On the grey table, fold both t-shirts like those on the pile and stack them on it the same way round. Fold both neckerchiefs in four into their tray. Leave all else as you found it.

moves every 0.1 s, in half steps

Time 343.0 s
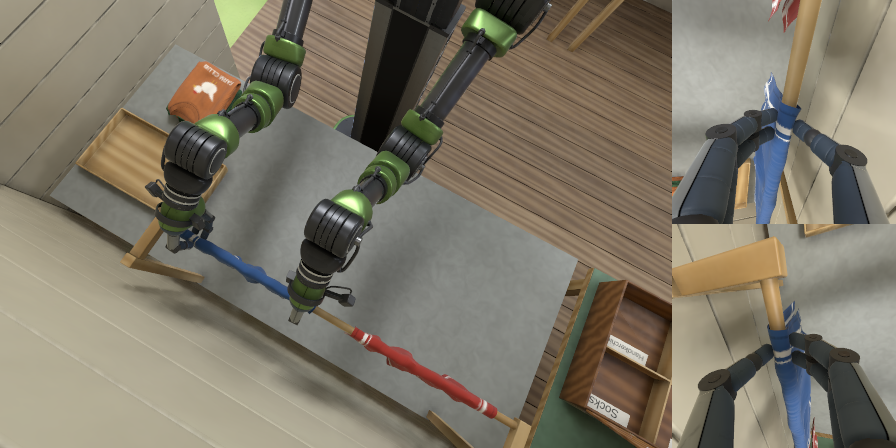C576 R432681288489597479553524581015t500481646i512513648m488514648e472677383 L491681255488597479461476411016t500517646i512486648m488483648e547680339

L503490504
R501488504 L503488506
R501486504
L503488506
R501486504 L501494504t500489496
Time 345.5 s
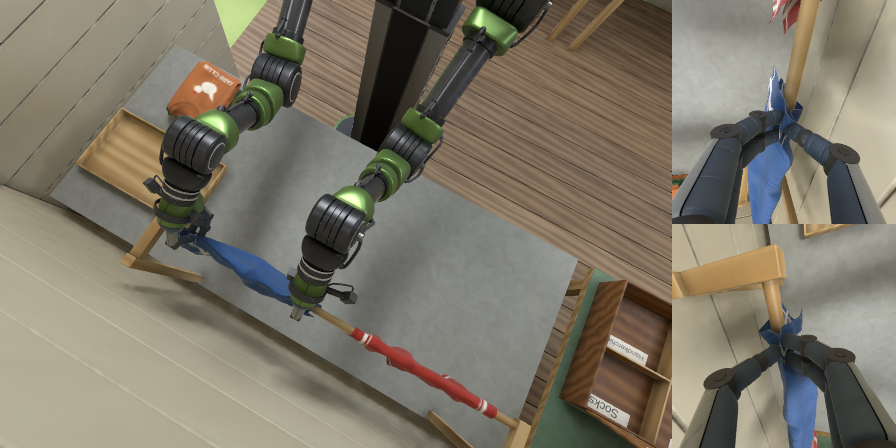C576 R432678289489597479553524581000t500490643i512506646m488508646e472676382 L491678255488597479461476411000t500508644i512491646m488492646e546679339

hold
hold
hold
hold
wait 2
Rt500507497i500491496m500491496 L500504500t500491496i500510496m500508497
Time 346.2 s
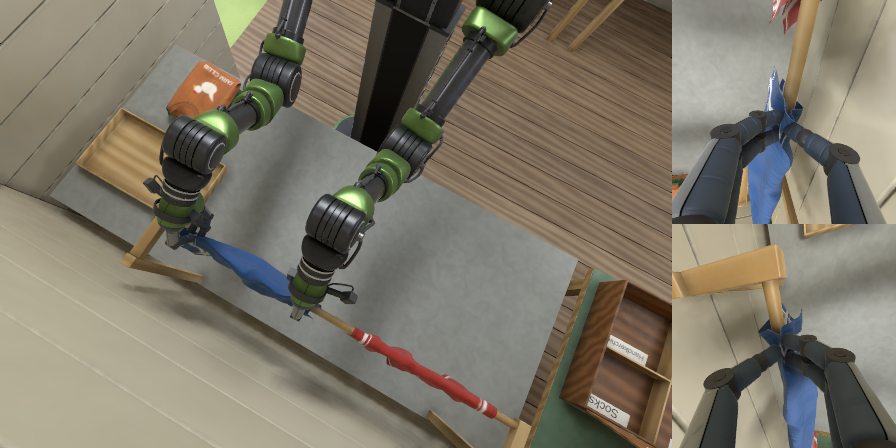C576 R432678289489597479553524581000t500490643i512506646m488508646e472676382 L491678255488597479461476411000t500508644i512491646m488492646e546679339

R500502500t500514493i500486493m500485493 Lt500484492i500516493m500514494
R500500500t500518491i500483492m500482492 L500502500t500481489i500519491m500517492
R500500500m500482492 L500502500t500485492i500516493m500513494
R500500500t500517491i500484492 L500500500t500490495i500512495m500510496
R500498502 Lt500494497i500509496m500507497
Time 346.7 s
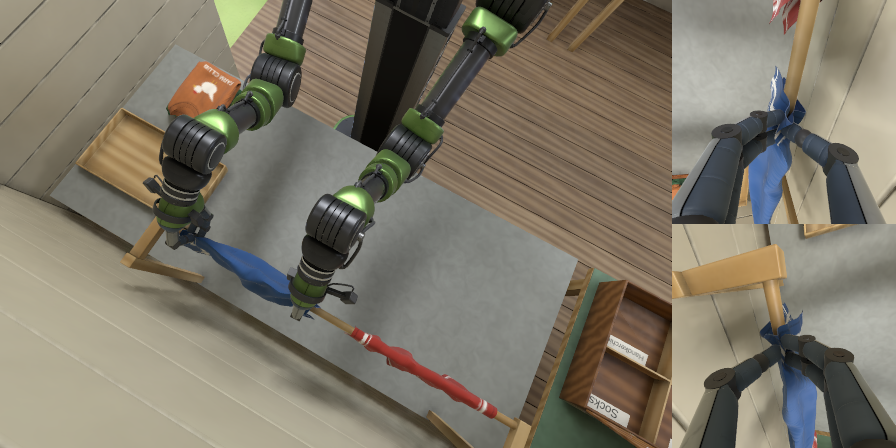C576 R432678289489597479553524581000t500491642i512505645m488507646e472676382 L491677255488597479461476411000t500505642i512492646m488493645e546679339

Rt500518491 L500500502t500498500i500506498m500503499
R500498502 L500498502t500499500i500504498m500502499
R503496504 L501498504t500500501i500503499m500501500
Rm500482491 L501496504t500499500i500504499m500502499
R503494504 Lt500498499i500505498m500503499
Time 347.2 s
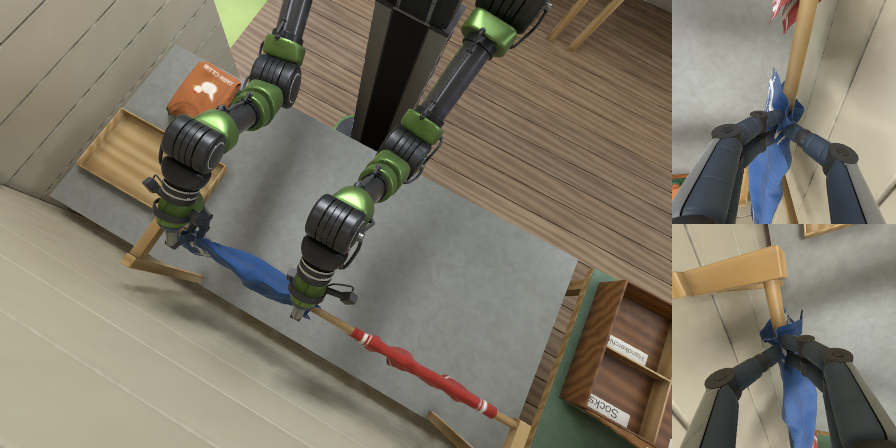C576 R432677289489597479553524581000t500491642i512504645m488506646e472676382 L491677255488597479461476411000t500506643i512492646m488493646e546679339

Ri500485492 L501496504t500497499i500506498m500504499
L503496504t500496498i500507497m500505498
Lt500495498m500505498
Ri500484492 L503496504t500494497i500508497m500506497
R501498504 Lt500493497
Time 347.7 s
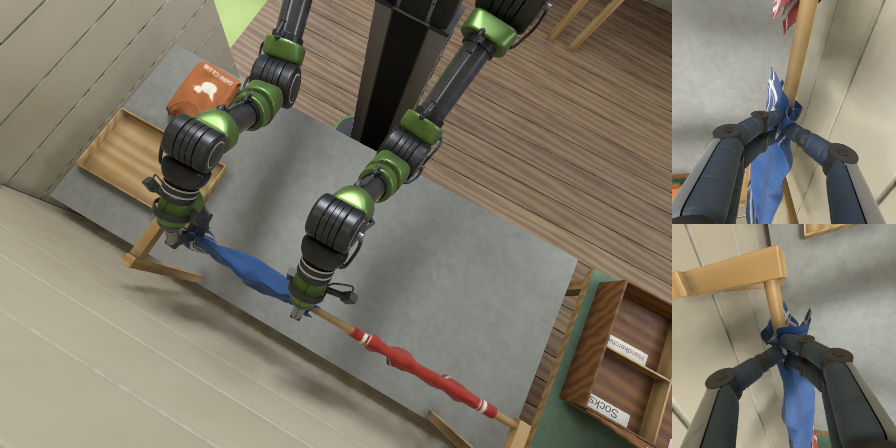C576 R432677289489597479553524581000t500492642i512504645m488505645e472676382 L491677255488597479461476411000t500506643i512493646m488493646e546679339

Lt500492497i500509496m500507497
Lt500491496
Li500510496m500508497
Lt500490495i500511495m500509496
R501496504 L501496504t500489495i500512495m500510496
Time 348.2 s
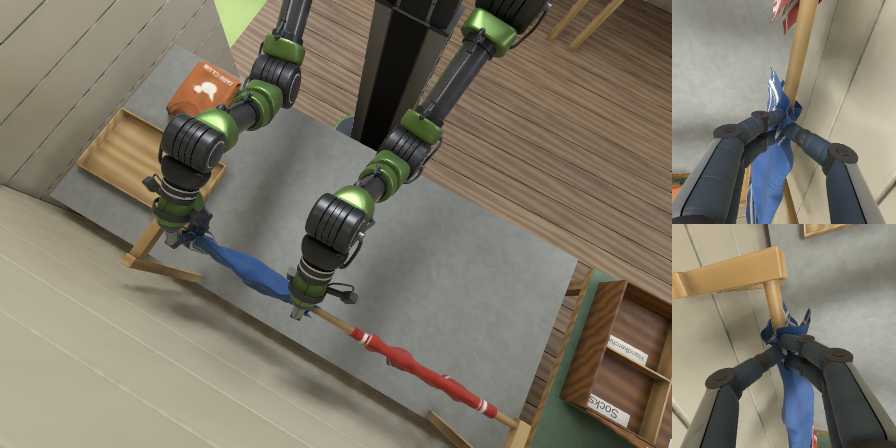C576 R432677289489597479553524581000t500492642i512504645m488505645e472676382 L491677255488597479461476411000t500506643i512493646m488494646e546679339

R503492506 L501492504t500488494i500512494m500510495
R503486506 L503486506t500487494i500513494m500511495
R503480508 L503482508t500487493
R503478508 L503478508t500486492i500514493m500512494
R503478508 L503478508t500485492i500515493m500513494
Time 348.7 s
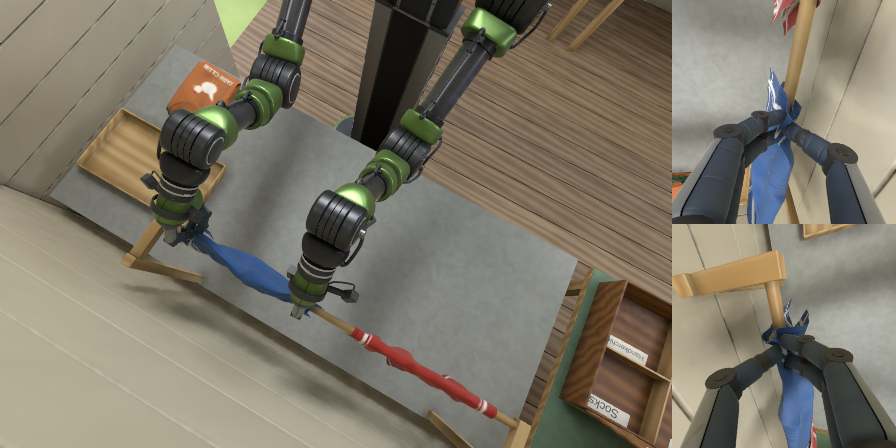C576 R433674290489597479553524581000t500492642i512504645m488505645e472676382 L491674256488597479461476411000t500506643i512493646m488494646e546678339

R503478508 L503478508
R503478508 L503478508t500484491i500516492m500514493
R503480506 L503480506t500483491
Lt500483490i500517491m500515492
Lt500482490i500518491
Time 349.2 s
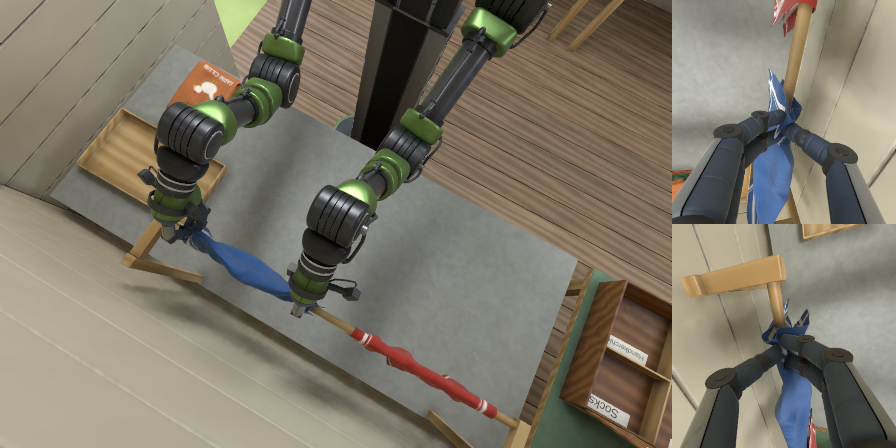C576 R433671290489597479553524581000t500492642i512504645m488505645e472674381 L492671257488597479461476411000t500505643i512493646m488494645e545676338

L503496504t500481489m500516492
hold
hold
hold
hold
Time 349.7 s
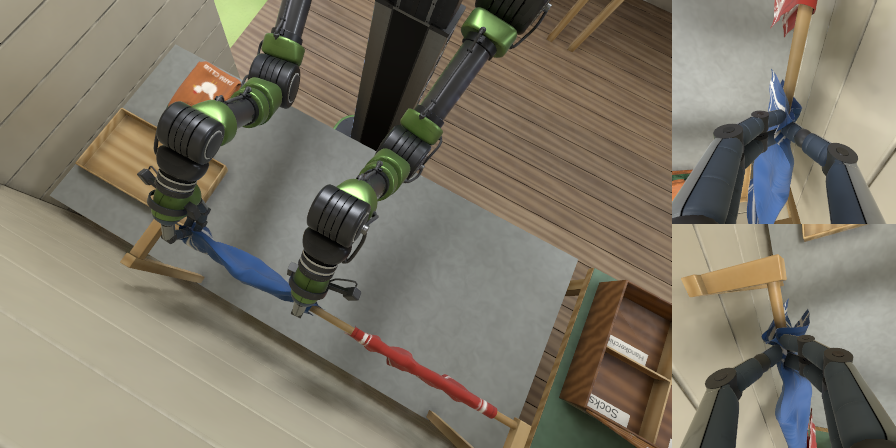C576 R433671290489597479553524581000t500492642i512504645m488505645e472674381 L492671257488597479461476411000t500505643i512493646m488494645e545676338

hold
hold
R503488506496500503500 L503488506496500503500
R504476510492502503500 L503476508494498503500
R508460513489504506500 L506460513489498508500
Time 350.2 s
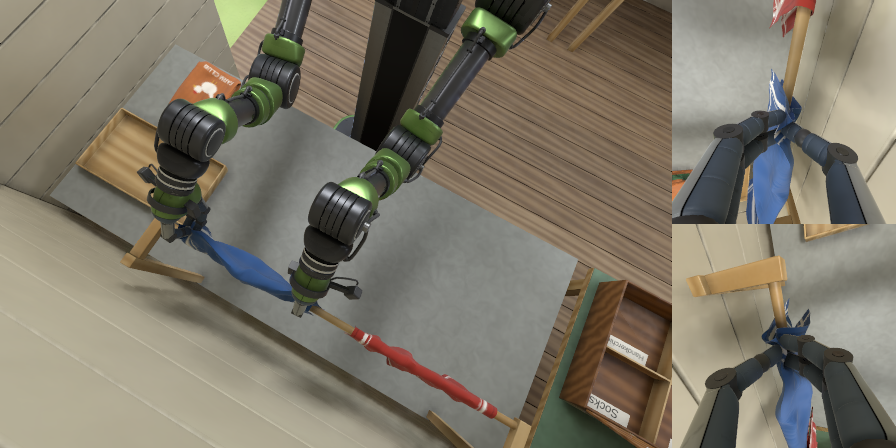C576 R433669290487596477553526581000t500492642i512504645m488505645e472674381 L492669257487597477461474412000t500505643i512493646m488494645e545677338

R509446517485506507500 L509446517485496509500
R512434520481506509500 L514434522482496511500
R515426526477508510500 L515426526480496514500
R517422530475506510500 L517422530480496514500
R518418531475506510500 L518418533478496514500
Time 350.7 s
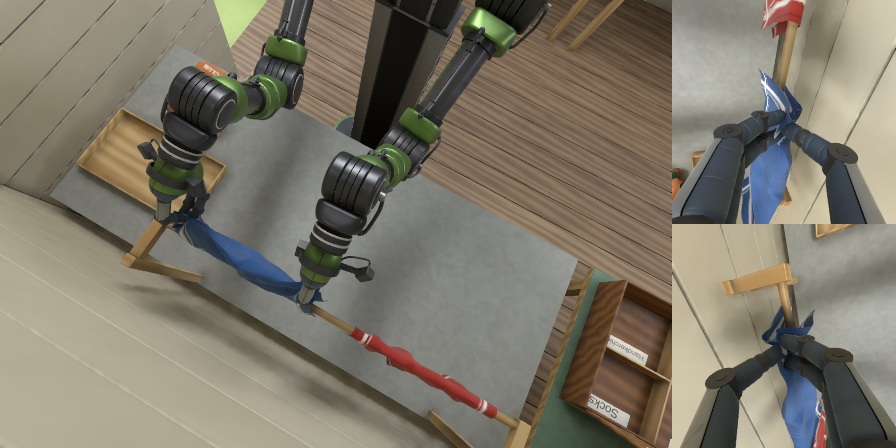C576 R435656294481592465554540574000t500492642i512504645m488505645e474676382 L494656261481592465466461415000t500505643i512493646m488494645e545678339

R518416535477506510500 L520416535480496514500
R521416539477506510500 L523416539480496514500
R524428543477504510500 L525428542480496514500
R526442548477504510500 L528442548480496514500
R532460559479504510500 L532462557482496513500
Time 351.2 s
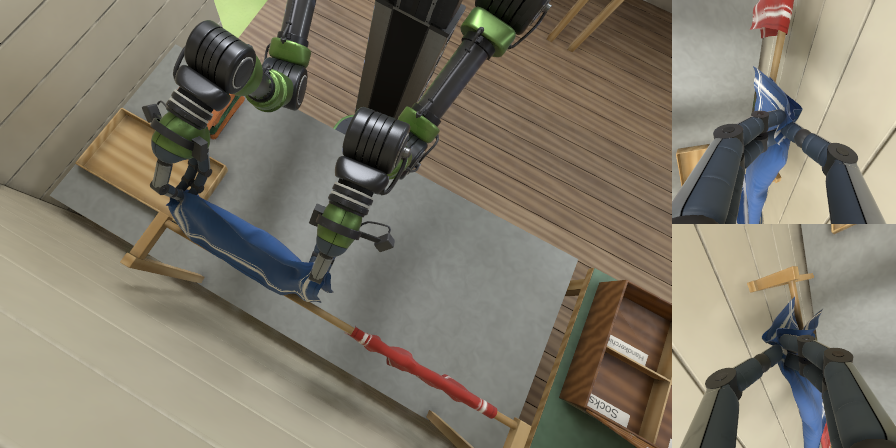C576 R439642301474584452554554565000t500492642i512504645m488505645e476678382 L498642268474584453472446420000t500505643i512493646m488494645e544679341

R536476569481504509500 L538474567484496513500
R541486574483502507500 L541486574484498511500
R541494576485502507500 L543492576486498511500
R539506573 L541508572489498508500
R535524565494502503500 L537524565
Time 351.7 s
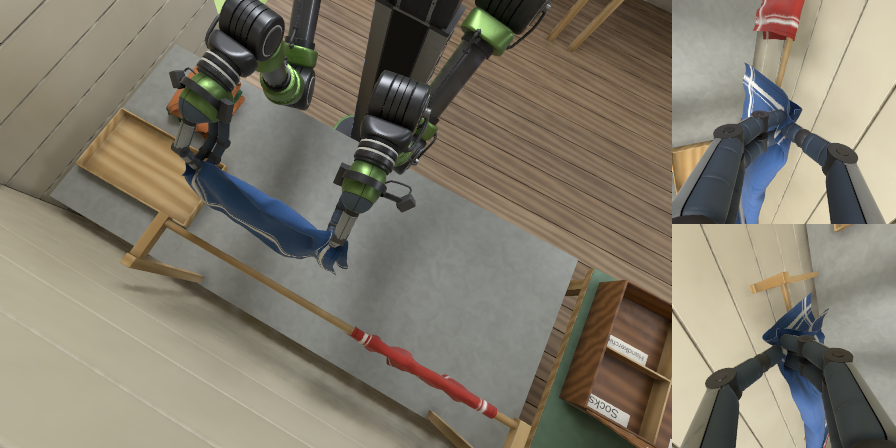C576 R446640314469577444552563558000t500492642i512504645m488505645e481687387 L506640281469577444478437425000t500505643i512494646m488494645e547688347

R530546558 L532546557
R527566550 L528564548
R521578539 L523576539
R515582530502500500500 L517582530502500498500
R512582520504498499500 L512582520503502495500
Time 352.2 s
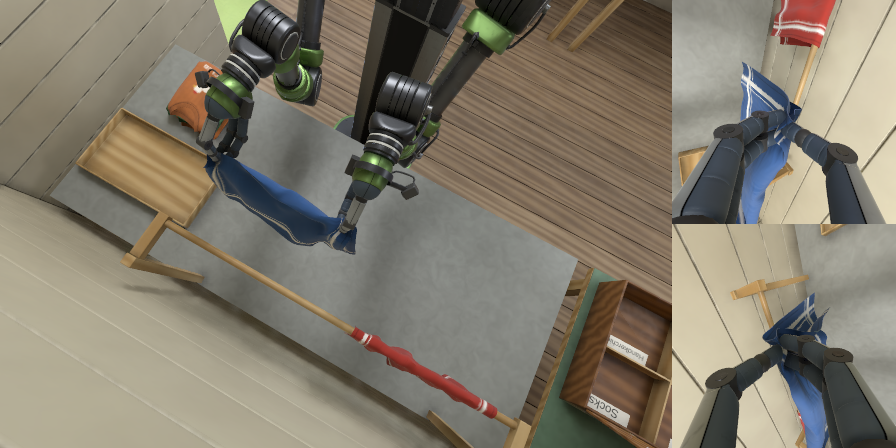C576 R451653322468577444552563557000t500492642i512504645m488505645e485699398 L510653289469577444478437426000t500505643i512494646m488494645e553700357

R506580513508498497500 L506582513505502495500
R504582510510496496500 L503582508507504493500
R503582506510496496500 L503582506509502492500
R503584506510496496500 L503582506509504492500
R503584504510496496500 L503584506509504492500
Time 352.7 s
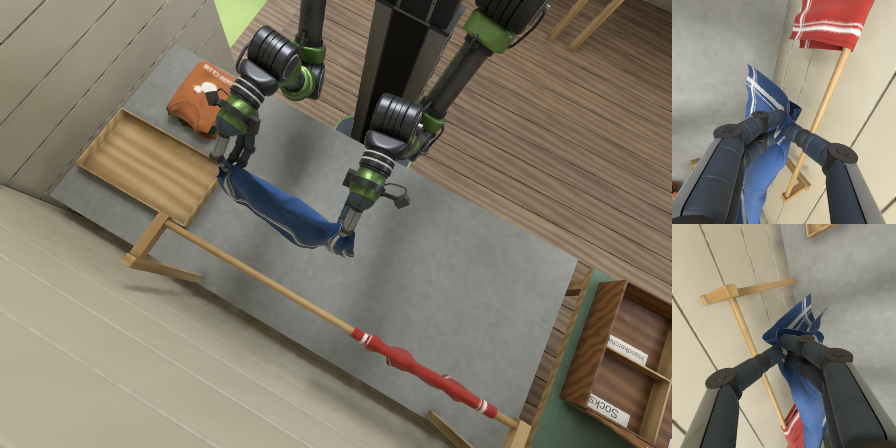C576 R451669323471580448552559562000t500492642i512504645m488505645e487707408 L511669290471581449474442423000t500505643i512493646m488494645e560708365

R503584506511498496500 L503584506507504493500
R501584504512498498500 L503584504507502493500
R501584504510498498500 L503584504507502495500
R500584502510496498500 L500584502507502495500
R500584502510496496500 L500584502507504495500
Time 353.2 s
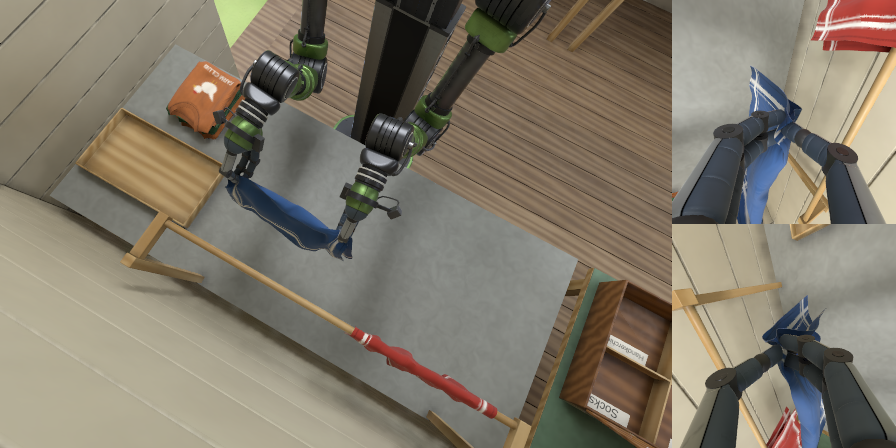C576 R451686324474584453551553567000t500492642i512504645m488505645e489712417 L511686290474584453470447421000t500505643i512493646m488494645e567713372

R500584502508496497500 L500584502507504493500
R500582500508496497500 L500584500507504495500
R500584498508496497500 L500582498507504495500
R498582498508498499500 L498582498507504495500
R497582496508498499500 L497582496505502495500
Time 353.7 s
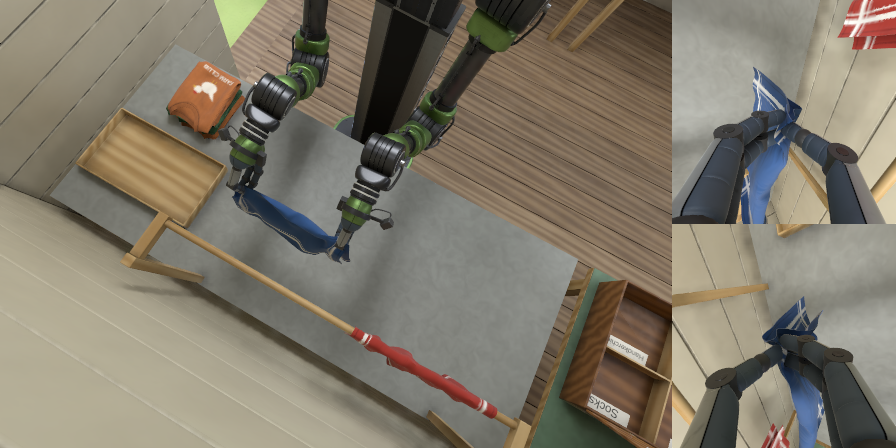C576 R451702323476587457551548571000t500492642i512504645m488504645e490715424 L511702290476588458466452419000t500505643i512494646m488494645e573717378

R497582496508498499500 L497584496505502495500
R497582494508496497500 L497582494505502495500
R497578494508496497500 L497578496505504495500
R497572496 L497570496505504495500
R497558496506498497500 L497558496505502495500
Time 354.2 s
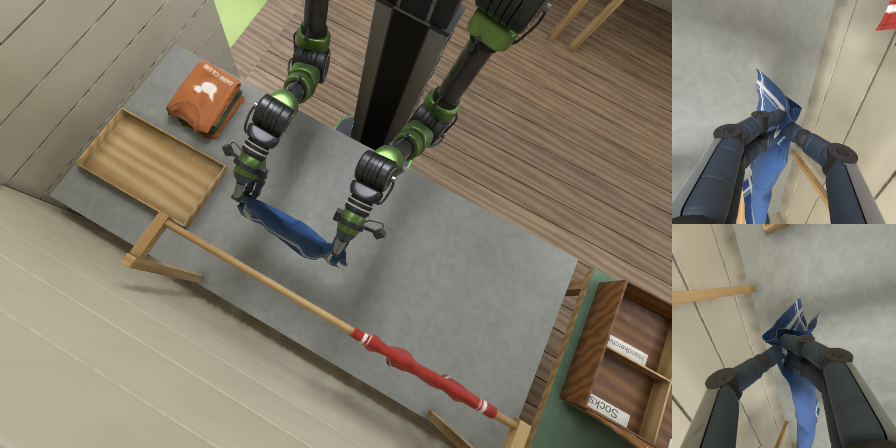C576 R450717322479590461550544575000t500492642i512504645m488504645e491717429 L510717289478590462463456418000t500505643i512494646m488494645e577718382

R498544498 L499544496
R500528498 L500528498
hold
hold
hold
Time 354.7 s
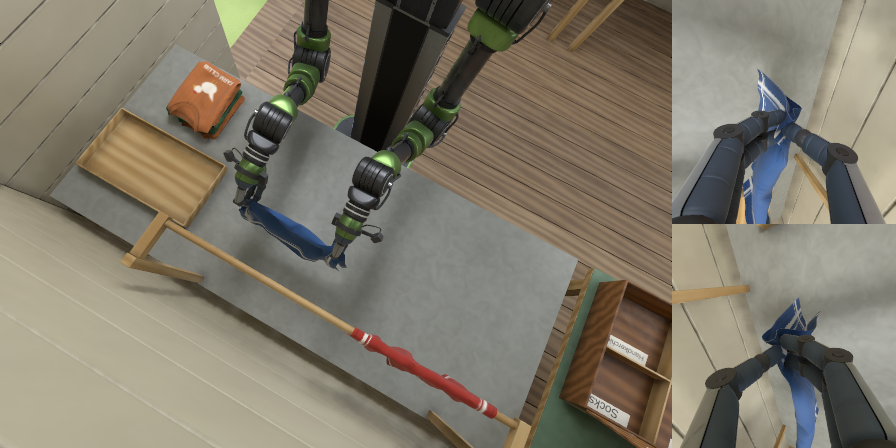C576 R450722321480591463550542575000t500492642i512504645m488504645e491718430 L510722288479591463462458418000t500505643i512493646m488494645e577719383

hold
hold
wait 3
R498504498 L498504498500502500500
R495510495502498500500 L497512492502502500500
R490522488 L491522485502502498500
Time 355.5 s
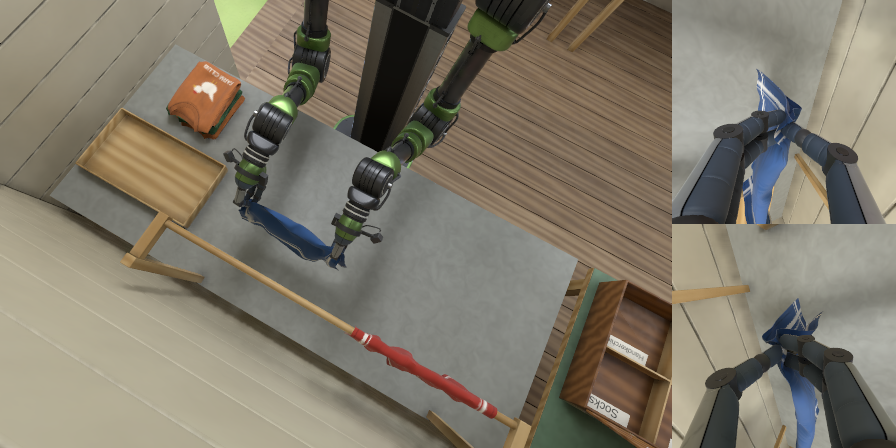C576 R450723321480591463550542575000t500492642i512504645m488504645e491718430 L510723288479591463462458418000t500505643i512494646m488494645e577719382

R486530480504498499500 L488530480504502497500
R484540476504498499500 L486540476504502497500
R483544474506498499500 L485546474504502497500
R483550472 L485550472504502497500
R483552474504498499500 L485552472
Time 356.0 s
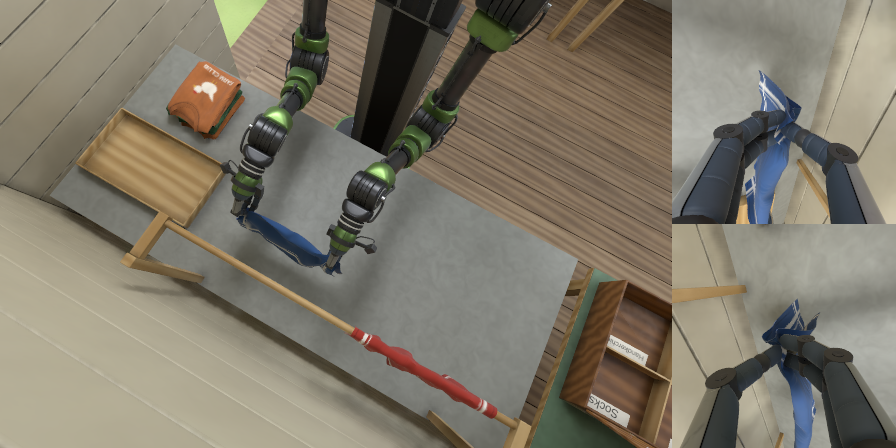C576 R447730316481592466549539577000t500492642i512504645m488504645e490716427 L507730283481592466460461417000t500505643i512493646m488494645e575718380

R485556474 L487554474502502498500
R486556476502500500500 L488556476
R489556484 L491556481
R493554493500500500500 L496554490
R504552511498498502500 L508552509498502500500
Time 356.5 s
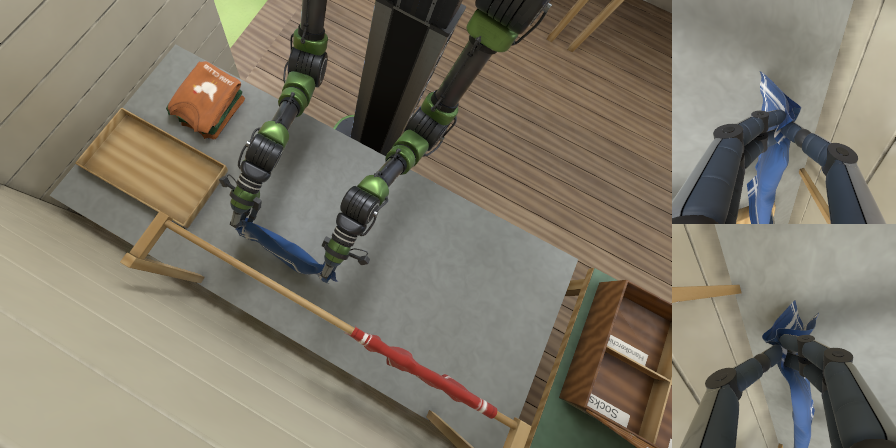C576 R444741312481592467549538578000t500492642i512504645m488504645e489716425 L505741278481592467459462417000t500505643i512494646m488494645e574717378

R513548528496498503500 L517548528496502501500
R521542541495496505500 L525542540492504503500
R525534549493496505500 L528536548490502504500
R527528552491496506500 L531530550490502504500
R529526554491498506500 L531524552490502504500
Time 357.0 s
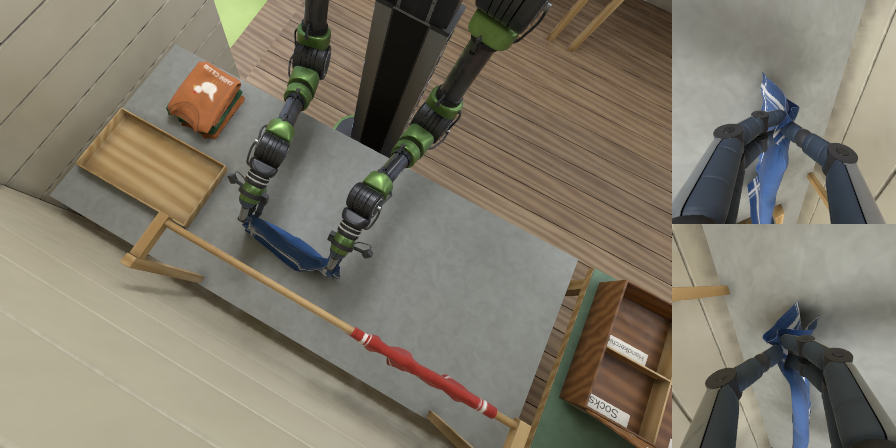C576 R447749319479591464547542578000t500492642i512504645m488504645e492719435 L509749284480591463458458419000t500505643i512494646m488494645e581720386

R529524554491498506500 L529522554490502504500
R532522555491498506500 L530520556490502504500
R532522555491498506500 L532522555490502504500
R532522555491498506500 L532524555491502506500
R529526554491498506500 L531526553491502506500
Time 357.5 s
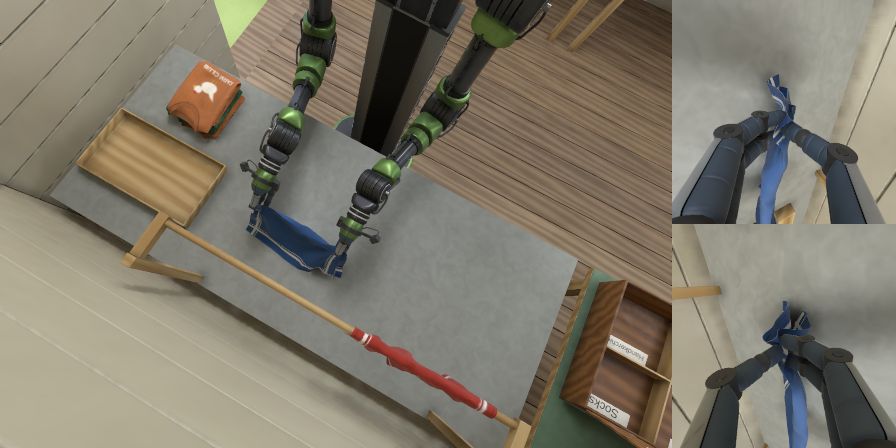C576 R453754329477588458544548576000t500492642i512504645m488504645e496722449 L514754294477588458458452423000t500505643i512494646m488494645e590722398

R529528552491498506500 L529528552491502506500
R529530552491498506500 L529530552490502504500
R529530550491498506500 L529532552490502504500
R527532550493498507500 L527532552490502504500
R527534550493500507500 L527532550491502506500
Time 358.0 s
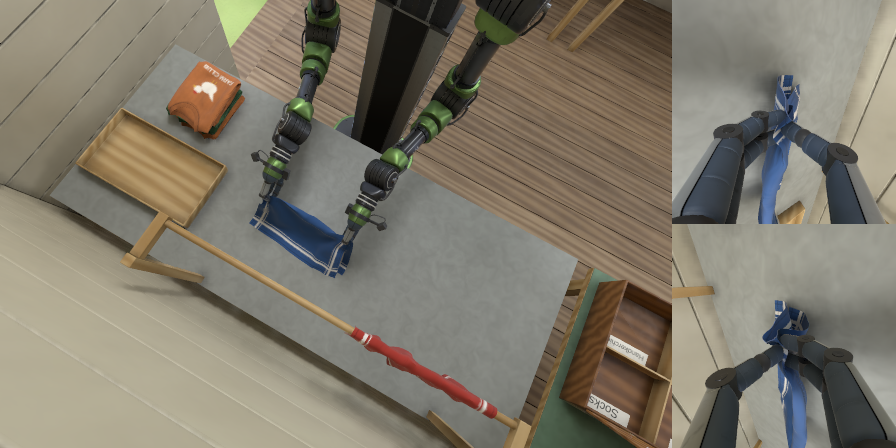C576 R458760338474584452541554573000t500492642i512504645m488504645e499722462 L520760304474584453459446426000t500505643i512494646m488494645e599722408

R529534550491500506500 L528532548489500506500
R529534550491500506500 L528534548489500506500
R528536548491498506500 L528536548489500506500
R526536548491500506500 L526538548491502506500
R526538548491500506500 L526538548491502506500
